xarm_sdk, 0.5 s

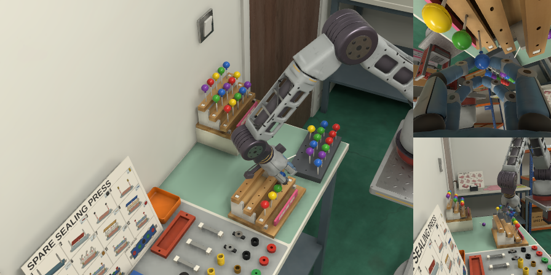R 596 282 134, -24 -51 -82, 83 -54 9, 20, tips 19 -17 146, 18 19 146, -18 5 145, -18 -6 145. Base. Camera 158 1352 1350, 41 -61 -68, -86 -51 -7
arm.set_servo_cartesian([595.7, 282.1, 134.0, 173.6, 34.0, 53.2])
arm.set_gripper_position(134)
arm.move_thumb(18.6, -17.2, 146.4)
arm.move_index(18.4, 18.6, 146.1)
arm.move_middle(-18.4, 4.9, 145.5)
arm.move_ring(-18.4, -6.2, 145.5)
base.move(0.0, 0.0, 0.0)

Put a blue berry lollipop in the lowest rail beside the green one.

arm.set_servo_cartesian([594.2, 279.7, 128.5, 173.6, 34.0, 53.3])
arm.set_gripper_position(33)
arm.move_thumb(18.6, -7.0, 142.8)
arm.move_index(18.4, 3.7, 140.6)
arm.move_middle(-18.4, -7.6, 139.0)
arm.move_ring(-18.4, 6.8, 139.6)
